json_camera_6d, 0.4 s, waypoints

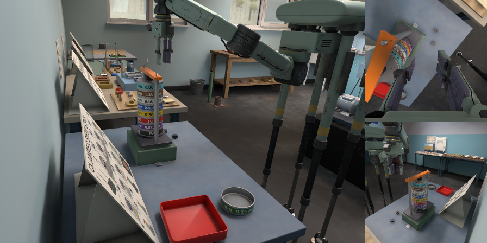R -83 -264 1074, -4 93 37, 59 -28 76, 42. Base. Camera 525, 5 -93 -37
{"arm": {"position": [-0.083, -0.264, 1.074], "rotation": [-0.807, -0.250, 0.535, 0.589, -0.277, 0.759], "gripper": 0.042}, "base": [0.000, 0.000, 0.000]}

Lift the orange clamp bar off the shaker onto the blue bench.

{"arm": {"position": [-0.104, -0.245, 1.008], "rotation": [-0.587, -0.323, 0.743, 0.809, -0.181, 0.560], "gripper": 0.042}, "base": [0.000, 0.000, 0.000]}
